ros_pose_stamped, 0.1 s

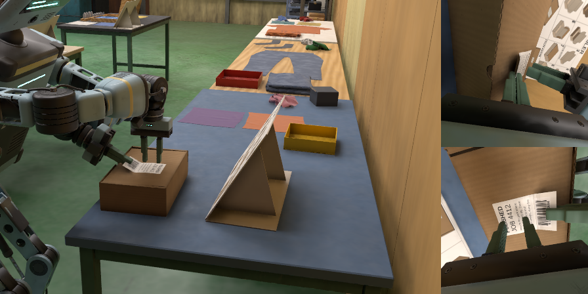R 543 -64 116, 0 -1 -100, -100 0 0, 30. L 471 -67 100, 88 -1 -47, 47 0 88, 0. Base. Camera 906 -1417 662, -11 93 -34, 99 13 3
right_pose: {position: {x: 0.5434, y: -0.0638, z: 0.1162}, orientation: {x: 0.708, y: -0.707, z: 0.003, w: 0.003}}
right_gripper: {position: 0.0302}
left_pose: {position: {x: 0.4712, y: -0.0674, z: 0.1002}, orientation: {x: 0.608, y: 0.605, z: 0.360, w: 0.368}}
left_gripper: {position: 0.0000}
base: {forward: 0.0000, left: 0.0000, turn_left: 0.000}

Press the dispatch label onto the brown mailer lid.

right_pose: {position: {x: 0.5423, y: -0.0650, z: 0.1159}, orientation: {x: 0.708, y: -0.706, z: 0.002, w: 0.002}}
left_pose: {position: {x: 0.4712, y: -0.0675, z: 0.1005}, orientation: {x: 0.607, y: 0.605, z: 0.360, w: 0.368}}
left_gripper: {position: 0.0002}
base: {forward: 0.0000, left: 0.0001, turn_left: 0.000}
